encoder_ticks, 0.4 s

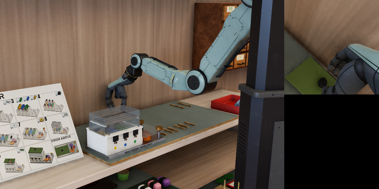R joints -34 28 75 5 -67 -9, 626 414 85, 0 -1 -100, 74 68 0, 44, tips 20 25 149, 31 88 150, 8 88 150, -14 48 80. Torso joints 701. Base. Camera -1117 628 579, 95 -18 -24, -19 -98 1
1660,2368,2900,2109,1290,1945,44,20,25,149,31,88,150,8,88,150,-14,48,80,701,0,0,2048

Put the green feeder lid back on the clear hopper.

1657,2363,2896,2107,1302,1946,44,19,25,149,31,88,150,8,88,150,-14,49,79,701,0,0,2048
